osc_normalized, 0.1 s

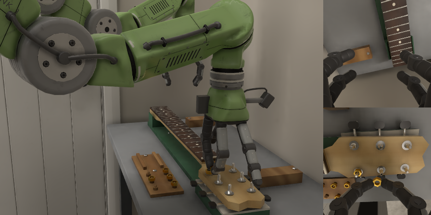R 420 -80 943, -1 0 -100, 0 -100 0, 126, tips 18 -104 128, 18 103 128, -18 13 144, -18 -13 145. L 482 412 1014, 0 0 -100, -97 26 0, 66, tips 19 41 146, 18 -41 146, -18 -41 146, -18 41 146. Base. Camera 159 -706 1222, 22 94 -24, 97 -23 0

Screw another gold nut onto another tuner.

[0.012, -0.003, -0.006, 0.002, 0.004, 0.078, -1.00, 0.000, 0.000, 0.000, 0.000, 0.000, 0.000, 0.000, 0.000, 0.000, 0.000, 0.000, 0.000, 0.000, 0.000, 0.000, 0.000, 0.000, 0.000, -0.05, 0.000, 0.000, 0.000, 0.000, 0.000, 0.000, 0.000, 0.000, 0.000, 0.000, 0.000, 0.000, 0.000, 0.000, 0.000]
